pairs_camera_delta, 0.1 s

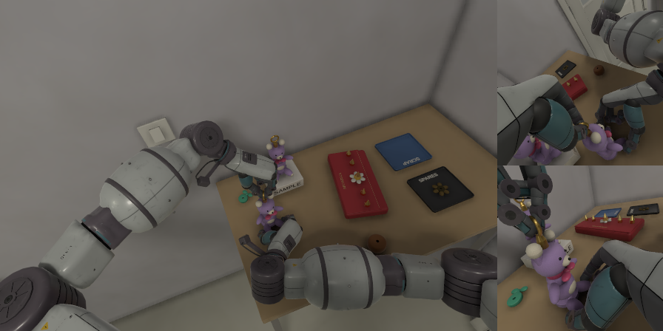R 80 192 945, -24 1 97, 84 -49 21, 38, tips 23 18 153, 21 99 154, 9 55 79. L 41 77 859, 17 62 76, -98 13 12, 0, tips 24 -54 150, 26 -63 152, 9 -54 84. Base. Camera 872, -16 -63 -76

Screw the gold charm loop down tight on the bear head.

R: position x=+1 y=+0 z=+1 rotation rx=-0.2 ry=-0.1 rz=+0.1 grip=-15 thumb thumb_x=+0 thumb_y=+22 thumb_z=-4 index index_x=+2 index_y=-21 index_z=-3 middle middle_x=+0 middle_y=+0 middle_z=+0 | L: position x=+0 y=+0 z=+0 rotation rx=+3.6 ry=+15.0 rz=+19.7 thumb thumb_x=+2 thumb_y=-23 thumb_z=-11 index index_x=+5 index_y=+24 index_z=-12 middle middle_x=+0 middle_y=+0 middle_z=-3 | base forward=+0 left=+0 turn_left=+0.0
